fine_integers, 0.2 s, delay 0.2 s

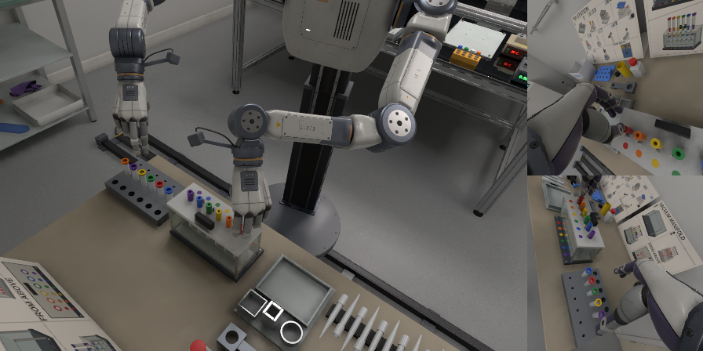R 519 -340 992, 0 0 -100, 86 51 0, 96, tips 15 -12 123, 23 103 125, 6 103 125, -10 40 66, -21 39 60. L 651 -13 970, 3 0 -100, -86 -51 -3, 16, tips 15 -31 124, 24 -62 125, 7 -63 125, -10 -40 66, -21 -39 59. Camera 1085 157 1593, -68 -20 -71, -37 92 9
51938,-34015,99247,-15526,-27309,7,9600,1503,-1171,12317,2337,10274,12526,582,10332,12550,-995,4014,6616,-2146,3881,5978,65057,-1251,96983,-27164,15475,-454,1623,1453,-3113,12450,2417,-6202,12495,667,-6271,12527,-1002,-4034,6604,-2104,-3919,5916

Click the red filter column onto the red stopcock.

52463,-33178,99132,-15646,-27240,6,7559,1496,393,12433,2357,9275,12557,633,9168,12535,-999,3987,6539,-2124,3875,5984,64085,912,99173,-26891,15950,-455,1596,1469,-3143,12444,2424,-6241,12497,667,-6202,12525,-1004,-4033,6602,-2071,-3923,5932
